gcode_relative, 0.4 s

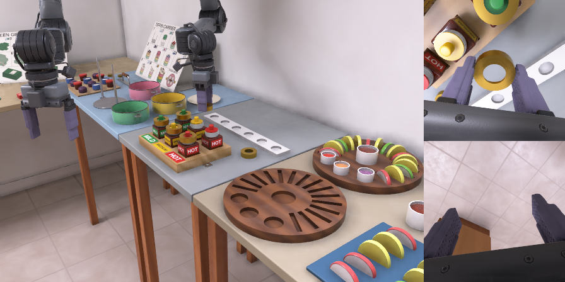R 546 -275 195, 5 0 -100, 50 87 2, 94. L 283 181 120, 0 0 -100, -82 57 0, 49. Base. Camera 1512 -165 573, -87 26 -42, 30 95 -3

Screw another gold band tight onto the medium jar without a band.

T2 G91 G1 X21.5 Y-19.2 Z11.3 A0.1 B0.0 C47.3 S37.5
